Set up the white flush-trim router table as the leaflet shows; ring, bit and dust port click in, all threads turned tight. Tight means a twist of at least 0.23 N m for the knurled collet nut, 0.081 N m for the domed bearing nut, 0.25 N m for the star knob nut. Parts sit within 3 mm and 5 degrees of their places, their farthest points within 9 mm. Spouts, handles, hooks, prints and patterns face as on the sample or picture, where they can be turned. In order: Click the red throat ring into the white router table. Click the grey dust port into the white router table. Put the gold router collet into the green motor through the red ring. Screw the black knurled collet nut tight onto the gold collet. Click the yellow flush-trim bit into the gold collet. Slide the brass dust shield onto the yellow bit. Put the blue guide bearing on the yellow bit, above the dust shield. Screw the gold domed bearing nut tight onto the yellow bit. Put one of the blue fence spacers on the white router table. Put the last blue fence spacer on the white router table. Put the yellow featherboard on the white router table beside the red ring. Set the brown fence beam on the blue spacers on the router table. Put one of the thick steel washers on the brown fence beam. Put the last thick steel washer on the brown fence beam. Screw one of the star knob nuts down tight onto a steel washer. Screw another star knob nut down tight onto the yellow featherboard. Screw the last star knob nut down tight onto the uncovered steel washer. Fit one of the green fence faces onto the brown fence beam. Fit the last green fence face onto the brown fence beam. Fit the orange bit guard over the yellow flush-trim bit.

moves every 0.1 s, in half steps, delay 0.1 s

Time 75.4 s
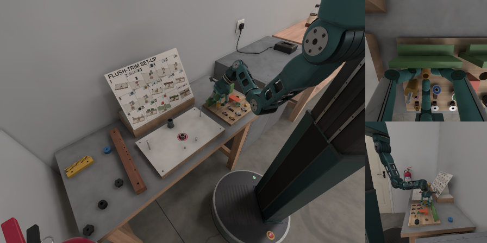C547 R547674454496600505599503515026t500479652i518510652m482511653e578623388

Rt500502500i498499500m503498500
Rt500504500i496498500m505497500
Rt500504500
Rt500504500i496498500m505497499
Rt500504500i496498500m505497499
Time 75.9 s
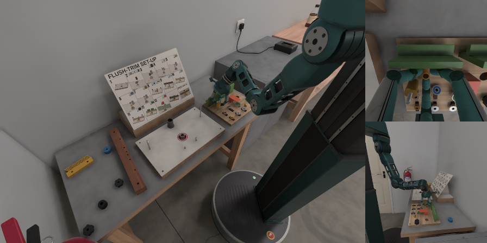C547 R547674454496600505599503515018t500483652i515509652m486508653e578623388

Rt500504500i496498500m505497500
Rt500502499i497498498m503498498
Rt500506497i491495495m509495495
Rt500511494i485492491m514492490
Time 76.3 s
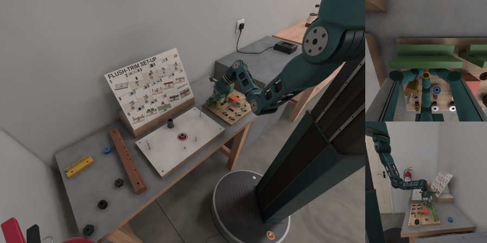C547 R547673454496600505599503515013t500484652i513507652m488507653e578623388

Rt500513493i484491490m516491489
Rt500508496i489494494m511494494
hold
hold
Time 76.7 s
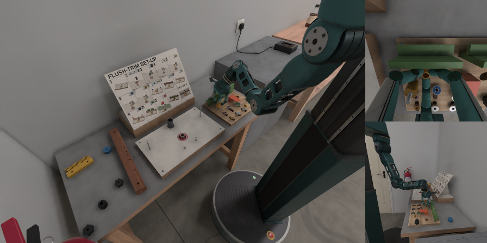C547 R547674454496600505599503515012t500485652i512507652m489507652e578623388

R500482500
R502462499
R503442498
R513434495500504500500
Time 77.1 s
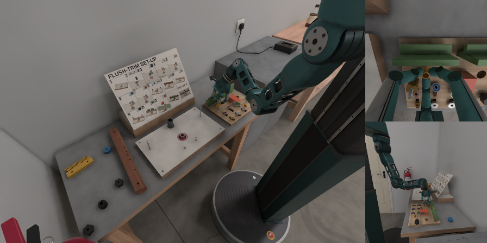C547 R547668453496600506599503515012t500485652i512507652m488507652e578623389

R541450482497516499500
R568476469496528498500t500509496i488493494m512493493
R583492459496534498500t500511495i487492492m514492492
R587498459496536498500t500512494i485491491m515491490
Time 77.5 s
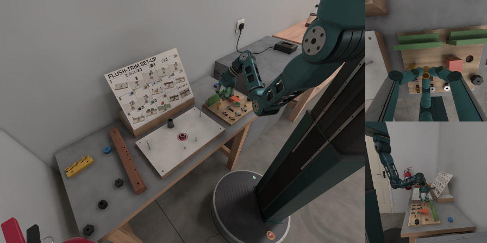C547 R557660449497600505600503501012t500485652i512507652m488507652e582625383

R589502458495538499500
R588504461493538497500m515491491
R585502463495536496500
R577502465496532498500
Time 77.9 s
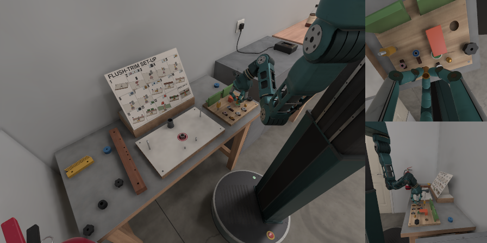C547 R578660439499600502596501471012t500485652i512507652m489507652e587628373

R560502471497524499500t500510495i488493493m512492493
R541502480497516499500t500511495i486492492m514491492
R520500490t500510495i488492493m512492493
R506500499499502498500t500508496i490494494m510494494
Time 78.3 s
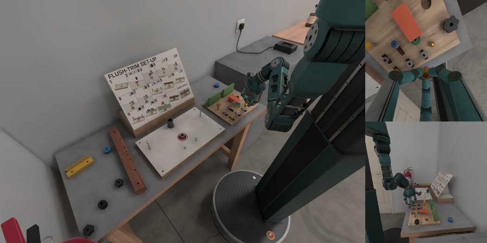C547 R588660435499600500591501459012t500485652i512507652m489507652e588629369

Rm510493494
hold
B500500501
B504500507
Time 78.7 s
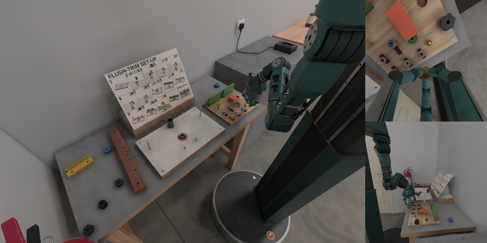C547 R588660435500600500591500459012t500485652i512507652m488507652e588629369

B511500518
B519501532
R493500500 B526501546
B533502557
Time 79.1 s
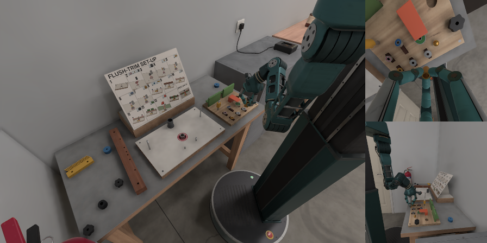C547 R575660433499600500594500466012t500485652i512507652m488507652e580629368

R495500498 B538502565
B542503571
B545503576
B546503578
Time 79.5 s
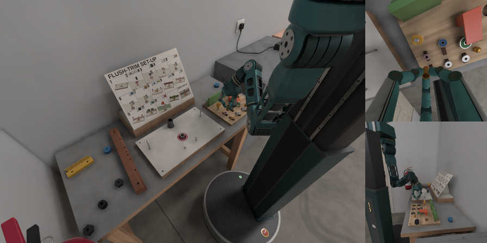C547 R541660425500600500599500486012t500485652i512507652m488507652e560629362

B546503578
R500500498 B544503576
B541503571
B537503563
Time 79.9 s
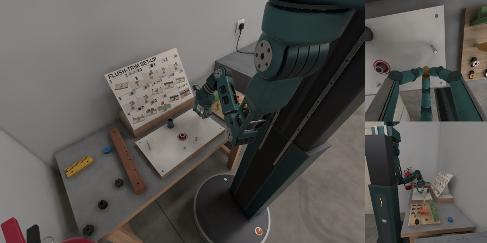C547 R508660407500600500600500508012t500485652i512507652m488507652e541629350

B532502553
B525502540
B518501529
B510501516
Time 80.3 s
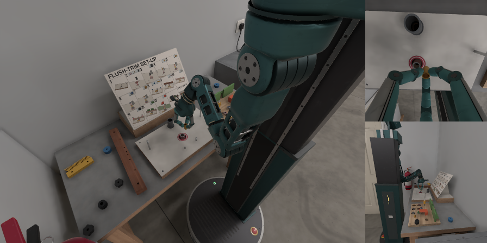C547 R490660393500600500598500522012t500485652i512507652m488507652e530629341

R506498505
hold
R504500502
hold
